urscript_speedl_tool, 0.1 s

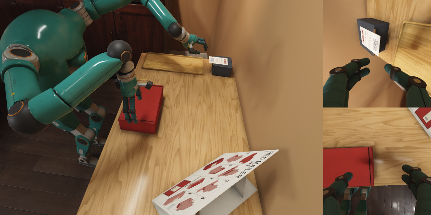R -84 525 483, 13 99 -2, -13 0 -99, 105, tips 0 -61 146, 12 60 147, -12 61 147. L 259 585 1024, 74 62 25, -66 75 11, 30, tips 0 24 146, 12 -23 147, -12 -23 147. Base. Camera 1499, 2 73 68, 100 -3 0

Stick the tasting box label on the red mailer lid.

speedl(in_tool([0.000, 0.000, 0.000, 0.00, 0.00, 0.00]), a=5) # right
rq_move(51) # right
set_thumb([0.000, 0.033, 0.001]) # right
set_index([0.000, -0.018, 0.001]) # right
set_middle([0.000, -0.025, 0.001]) # right
speedl(in_tool([0.024, 0.017, 0.078, 0.58, 0.02, -0.26]), a=5) # left
rq_move(195) # left
set_thumb([0.000, 0.000, 0.000]) # left
set_index([0.000, 0.000, 0.000]) # left
set_middle([0.000, 0.000, 0.000]) # left
set_base([0.000, 0.000, 0.00])
